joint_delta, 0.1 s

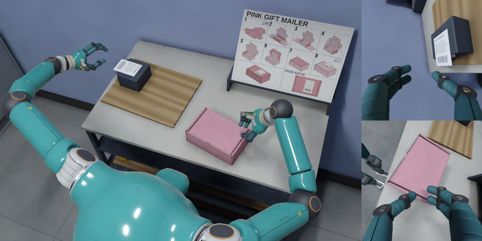R joints 63 40 -31 89 84 -90 22, 515 -79 990, 4 52 -85, 88 39 27, 21, tips 0 -20 145, 12 19 146, -12 18 147. L joints 49 100 -69 69 15 35 83, 545 618 1044, 89 -27 -37, -36 11 -93, 42, tips 0 30 146, 12 -29 147, -12 -29 146. Torso joints 485. Base. Camera -239 -370 2129, 47 37 -80, 52 -85 -8

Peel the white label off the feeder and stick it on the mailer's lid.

Rt500500501i500500500m500500500 L494495502498507499491501t500500500i500500500m500500500 B500500500
